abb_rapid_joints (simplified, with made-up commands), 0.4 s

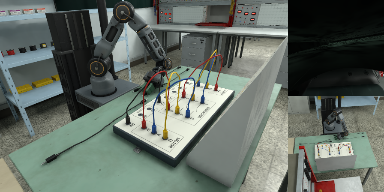R joints -37 26 125 -45 80 -24, 353 54 22, 1 -87 -50, 100 1 0, 22. Torso joints 341. Base. Camera 906 -589 431, -59 66 -46, 76 64 -5
MoveAbsJ [-36.6,25.7,125.1,-45.4,79.5,-23.6], v10, fine, tool0;
g_MoveTo 21.8;
Set_torso [341.3];
Set_base [0.0,0.0,0.0];

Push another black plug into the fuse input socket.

MoveAbsJ [-36.5,25.7,125.0,-45.2,79.3,-24.0], v10, fine, tool0;
g_MoveTo 0.0;
